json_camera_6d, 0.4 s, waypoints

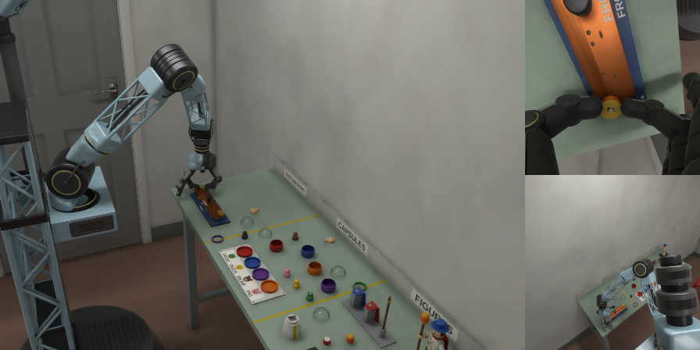R -255 58 2200, -6 88 46, -100 -2 -9, 20, tips 0 -24 156, 30 95 176, 0 19 158, -30 101 174. Base. Camera 1138, 2 -88 -47
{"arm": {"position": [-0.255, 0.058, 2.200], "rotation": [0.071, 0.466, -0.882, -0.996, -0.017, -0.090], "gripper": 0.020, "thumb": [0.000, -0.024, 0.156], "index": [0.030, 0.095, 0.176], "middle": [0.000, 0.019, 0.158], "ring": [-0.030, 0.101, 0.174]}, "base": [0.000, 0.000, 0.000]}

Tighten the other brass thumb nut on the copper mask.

{"arm": {"position": [-0.255, 0.058, 2.203], "rotation": [-0.247, 0.446, -0.861, -0.968, -0.159, 0.195], "gripper": 0.004, "thumb": [0.000, -0.009, 0.149], "index": [0.030, 0.095, 0.176], "middle": [0.000, -0.004, 0.145], "ring": [-0.030, 0.108, 0.170]}, "base": [0.000, 0.000, 0.000]}
